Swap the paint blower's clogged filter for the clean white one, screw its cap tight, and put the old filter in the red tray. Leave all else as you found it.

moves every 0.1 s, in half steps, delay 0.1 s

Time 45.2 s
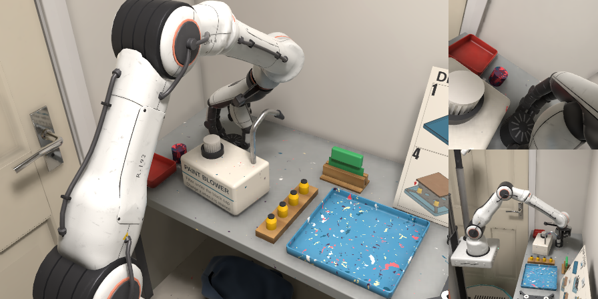C535 R493682514500600500428500569050t521529676i534601678m509600677r486557586l470557578e473571415

R499416494500514500500t502533492i498483496r499501496l500501497
R496406484500514500500t502532492m499485495r499501497l500501497
R492406475500516500500t503530493i498484497m500486496r499501497l500501497
R485412458500518500500r500502498
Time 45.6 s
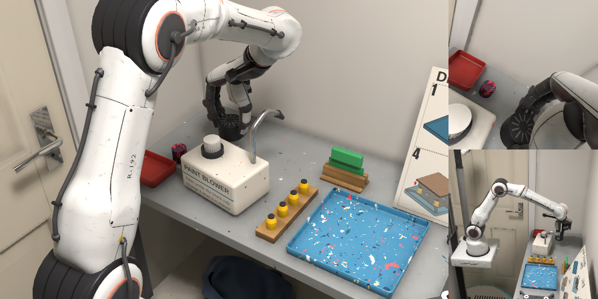C535 R493665512500600501434500575050t521529676i534601678m509600678r486558582l469559574e469565407

R479424441498518501500t503529494i498485497
R474444428498516501500t503528494m499487496r500502499
R471460418498514501500t503527494i498486497
R471476416498514501500t503526494
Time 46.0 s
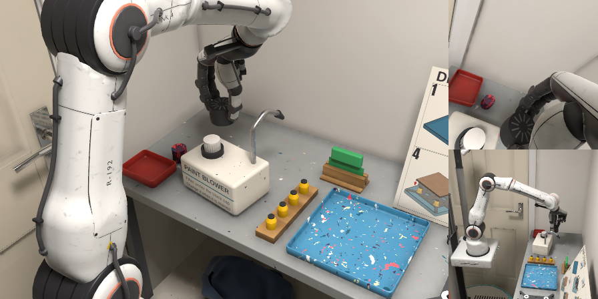C535 R488648499500600501446499584051t521529676i534601678m509600678r486560580l469559572e456555386

R472490424498514501500m500488497
R483512453498512501500
R494526479497508499500m500488496
R499526494
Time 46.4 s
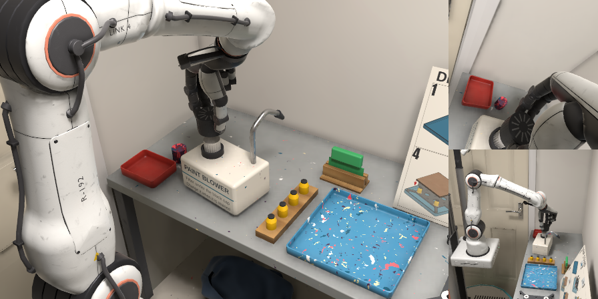C535 R483647486500600502454499589051t521529676i534601678m509600678r486561579l469559572e449553375

R499514498498500501500
R501506497
R501502497
hold
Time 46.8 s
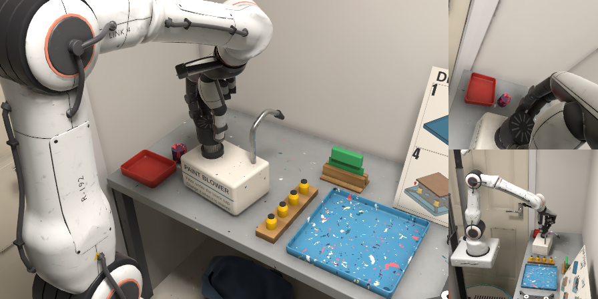C535 R483651485500600500455500590051t521528676i534601678m509600678r486561579l469559572e450553376

hold
R500510500
R498520501
R497526499
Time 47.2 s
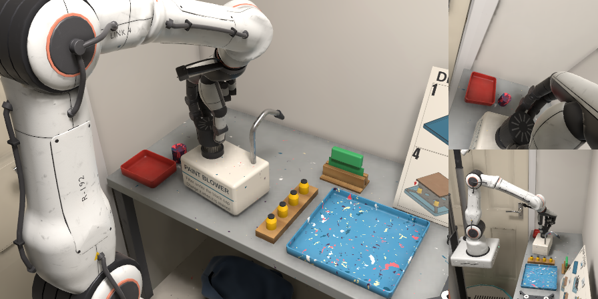C535 R483653486500600500455500589051t521528676i534601678m509600678r486561579l469559572e450553377

R499522498
R502516499
R501512497
R501510497
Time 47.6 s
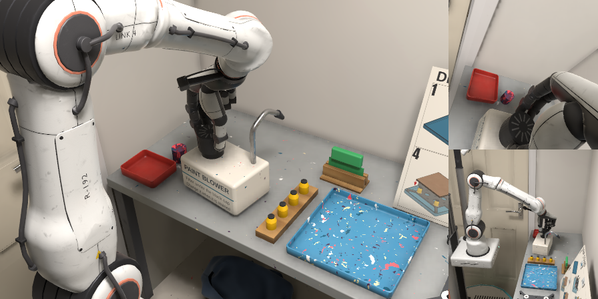C535 R483658486500600500455500589051t521528676i534601678m509600678r486561579l469559572e451553378

R499510498
hold
hold
R499502498500510500500t503528494i498485497m500488496
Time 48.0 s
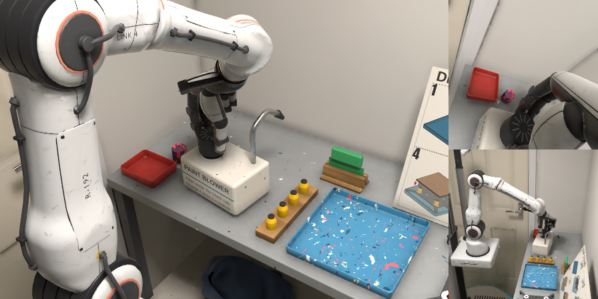C535 R483659486500600500455500590051t521528676i534601678m509600678r486561579l469559572e451553378

R499502498500522500500
R499502498500528500500
R499502498500532500500
R499502498502534499500
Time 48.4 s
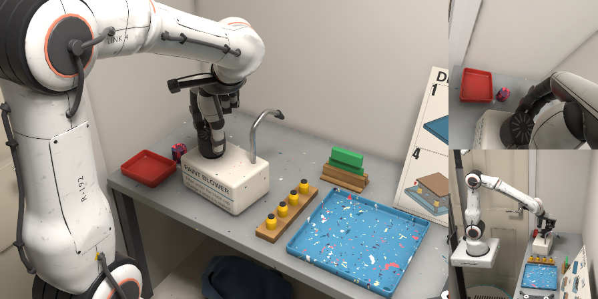C535 R483659486499600500474500597051t521528676i534600678m509600678r486561579l469559572e448553374

R499500498501532497500
R499500498499530498500
R499502498500524500500
R499500498502512499500
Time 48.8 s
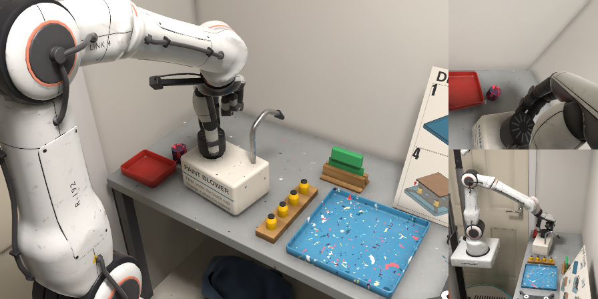C535 R483659486499600500494500600051t521528676i534600678m509600678r486561579l469559572e446553370

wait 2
R499502498t502520496i498489497m500491497
R499504498t501507499i499496499m500497499
Rt500499500i500501500m500501500
Rt500499500i500501500m500501500
Rt500499500i500502500m500502500
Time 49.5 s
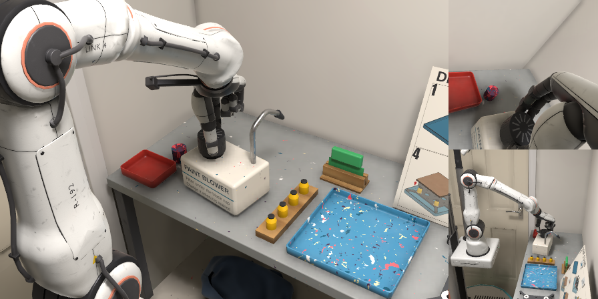C535 R483659486500600501497499600054t520526676i534602678m509601678r486561579l469559572e445553369

R499500498t500498500i500502500m500502500
R499488498500492500500t500495500i500507500m500507500r500499502l500499502
R499472498500482500500t501490500i500511500m500512500r500496504
R502458499500472500500t501494500m500510500r500497509l501497507
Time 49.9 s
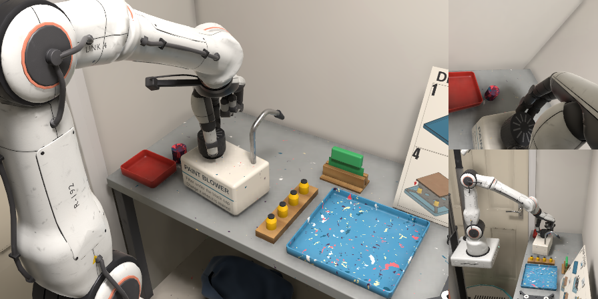C535 R483658485500600500492500600062t520523676i534607678m509606678r486560580l469559573e445553369

R500454504498466501500t501498500m500505500r500499506l501498504
R492466520498464501500i500501500r500500504l501498508
R481482537498462501500r500500503
R474494549498462501500l501499506
